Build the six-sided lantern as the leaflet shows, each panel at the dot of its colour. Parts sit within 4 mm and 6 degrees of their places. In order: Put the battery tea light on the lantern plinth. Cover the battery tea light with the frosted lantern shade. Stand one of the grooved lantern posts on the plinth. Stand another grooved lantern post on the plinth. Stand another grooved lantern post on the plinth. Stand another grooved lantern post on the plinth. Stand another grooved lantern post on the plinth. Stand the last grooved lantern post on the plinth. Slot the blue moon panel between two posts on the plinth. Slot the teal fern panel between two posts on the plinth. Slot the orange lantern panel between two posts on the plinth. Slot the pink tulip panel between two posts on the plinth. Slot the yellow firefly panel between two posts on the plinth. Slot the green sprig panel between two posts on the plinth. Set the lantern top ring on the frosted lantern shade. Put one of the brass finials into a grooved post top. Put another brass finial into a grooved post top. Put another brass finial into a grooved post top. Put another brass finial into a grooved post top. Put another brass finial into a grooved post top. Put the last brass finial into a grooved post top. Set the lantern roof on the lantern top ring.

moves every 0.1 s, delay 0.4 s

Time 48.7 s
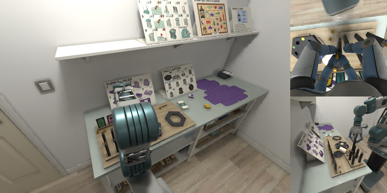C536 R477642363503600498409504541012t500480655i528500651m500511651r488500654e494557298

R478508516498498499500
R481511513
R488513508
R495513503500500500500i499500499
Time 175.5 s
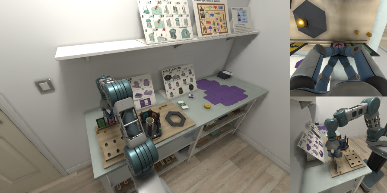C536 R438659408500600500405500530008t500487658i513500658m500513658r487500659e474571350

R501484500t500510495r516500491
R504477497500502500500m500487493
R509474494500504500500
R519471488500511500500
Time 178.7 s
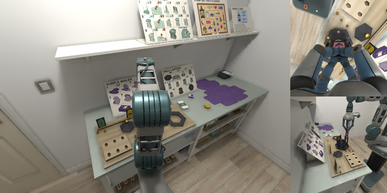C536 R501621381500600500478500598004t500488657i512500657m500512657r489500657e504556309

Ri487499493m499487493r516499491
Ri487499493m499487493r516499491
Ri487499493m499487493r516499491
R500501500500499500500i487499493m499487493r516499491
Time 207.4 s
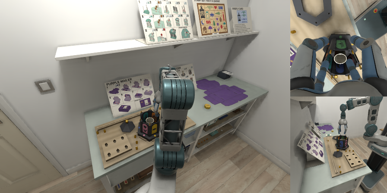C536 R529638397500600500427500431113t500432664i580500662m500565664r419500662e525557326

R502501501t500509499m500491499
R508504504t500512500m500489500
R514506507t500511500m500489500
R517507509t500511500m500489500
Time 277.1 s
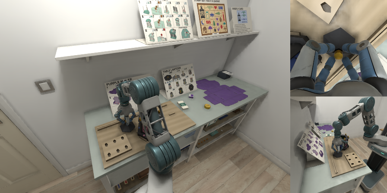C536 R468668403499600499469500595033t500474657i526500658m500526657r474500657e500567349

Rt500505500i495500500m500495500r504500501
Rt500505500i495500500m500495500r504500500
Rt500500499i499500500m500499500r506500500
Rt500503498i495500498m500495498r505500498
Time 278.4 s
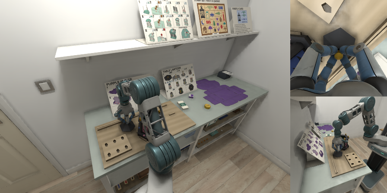C536 R468664403499600500469500595016t500483657i517500657m500518657r482500658e501566348

R512447495499513500500t500514493i479500488m500479488r520500488
R519449495499514499500
R529454495499514499500
R536461495500513500500
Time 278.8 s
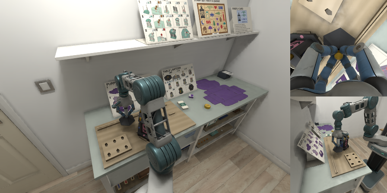C536 R469647402499600500478500598016t500483657i517500657m500518657r482500657e504563343

R544469495500513500500
R550477495499513499500
R552486495499512499500
R551495494499511500500
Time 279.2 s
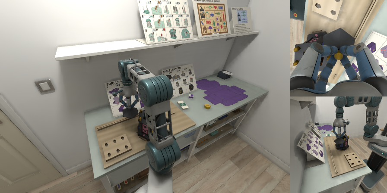C536 R480625399499600500500500600016t500483657i517500657m500518657r482500657e511559334

R543504494
R530512495500502500500e517499492
R515517498500501499500
R506517499
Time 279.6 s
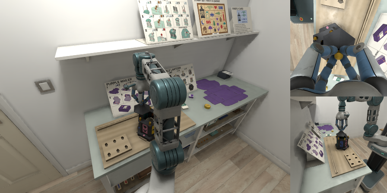C536 R501618397499600499518501598016t500483657i517500657m500518657r482500657e520557327

R500511500
hold
hold
R500499499
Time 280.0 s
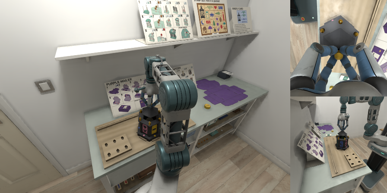C536 R510624395499600499520501598016t500483657i517500657m500518657r482500657e525557325

R500500500
R499502501498501501500
R499503502496503501500
R499505501
R500505500
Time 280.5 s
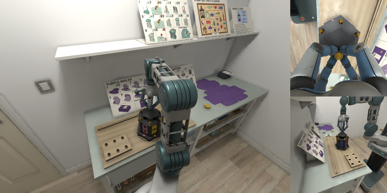C536 R510626395500600499520501598016t500483657i517500657m500518657r482500657e525557325

R500505499
R500506500
R500506500t500513493m501479488r520500489
R500505500
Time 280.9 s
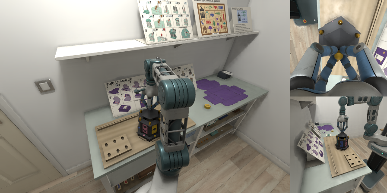C536 R509627396499600496522504597016t500483657i517500657m500518657r482500657e525557328

R500504500m501479488
R500505500t500513494m501479488
R500506500i478500488m501479488
R500505500m501479488
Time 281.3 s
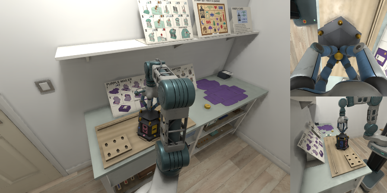C536 R510630396499600496523504597016t500483657i517500657m500518657r482500657e525557328

R500505500m501479488
R500504500m501479488
R500503500m502479488
Ri479500488m502479488
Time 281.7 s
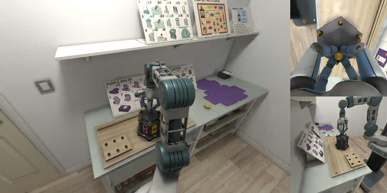C536 R510632396499600496522504597016t500483657i517500657m500518657r482500657e525557328

R500500500m502479488
Rm502479488
Rm502479488
Rm502479488
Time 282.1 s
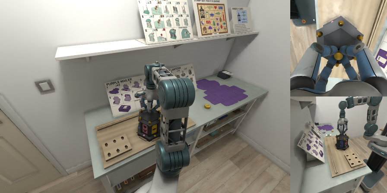C536 R510633396499600496522504597016t500483657i517500657m500517657r482500657e525557329

Rm502479488
Rm502479488
Rm502479488
Rm502479488e494499501
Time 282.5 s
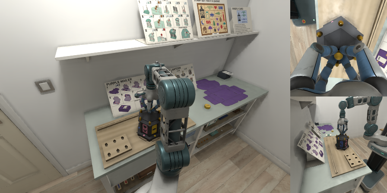C536 R510633396499600496522504597016t500483657i517500657m500517657r482500657e525557328

Rm502479488e487499500
Rm502479488e484499499
Rm502479489e478499499
Rm502479489e479499499
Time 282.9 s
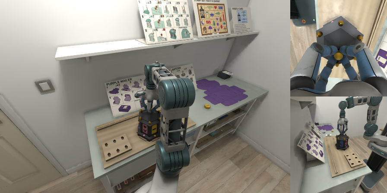C536 R510633396499600496522504597016t500483657i517500657m500517657r482500657e525557328

Rm502479489r520499489e476499500
Rm502479488r520499489e469499499
R499500500499500500500m502479488r520499489e461499499
Ri478499488m502479488r520499489e466500499
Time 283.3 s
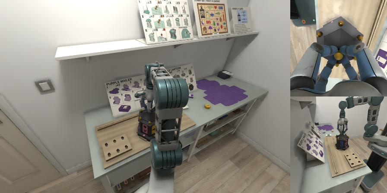C536 R510633396498600496522504597016t500483657i517500657m500517657r482500657e520557328

Ri478499488m502479488r520499489e477501500
Ri479499488m502479489r520499489e481501501
Ri478499488m502479489r520499489e482501501
Rt500508496i488500494m501488494r511500494
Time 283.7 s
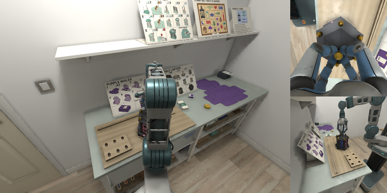C536 R510633396498600495522505597016t500483657i517500657m500517657r482500657e510557327

R500501500t500501500i499500500m500499500r501500500
Rt500498500i502500500m500502500r498500500
Rt500496500i504500500m500504500r496500500
R500497500501500500500t500491499i509500499m500509499r491500499
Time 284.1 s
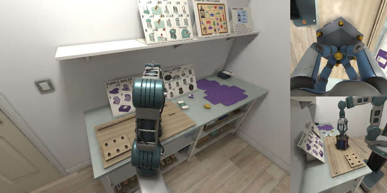C536 R510633396498600495522505597016t500483657i517500657m500518657r482500657e504557328

R500490500502500500500t500477499i522500499m500522499r477500499
R499481497502500499500t500474500i531500500m500531500r469500500
R497473493502500499500t500470500i533500500m500532500r468500500
R495468489t500479500
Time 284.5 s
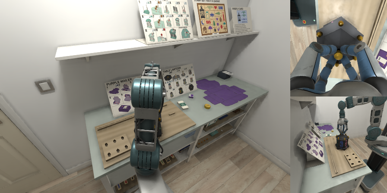C536 R509633396498600495522505597022t500480657i520500658m500521657r479500657e503557328

R494466485501500500500t500487500m500512500
R494470485
R495480489
R498487494
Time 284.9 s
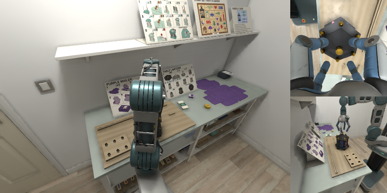C536 R509624394499600499522501597083t500449657i551500658m500551657r448500657e502556324

R499490496
R497490494
R496490493
R497489493
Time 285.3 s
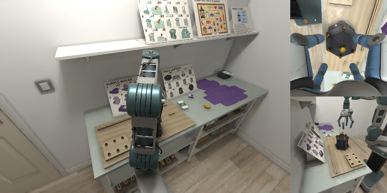C536 R506613388500600500522500597099t500441657i559500657m500559657r441500657e500556317

R498488494
R498491495
R499496498
hold
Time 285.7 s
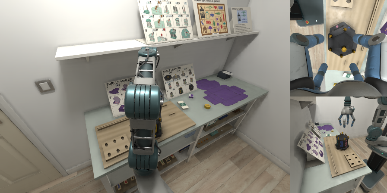C536 R505609386499600499522501597099t500441657i559500657m500559657r441500657e499556316

hold
hold
hold
hold
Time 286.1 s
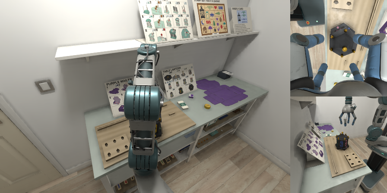C536 R505606384499600499522501597099t500441657i559500657m500559657r441500657e499556315

hold
hold
hold
hold
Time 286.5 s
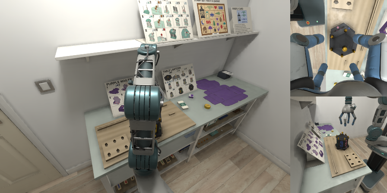C536 R505606384499600499522501597099t500441657i559500657m500559657r441500657e499556315

hold
hold
hold
hold
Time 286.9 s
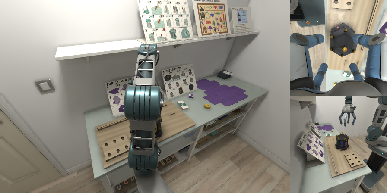C536 R505606384499600499522501597099t500441657i559500657m500559657r441500657e499556315

done
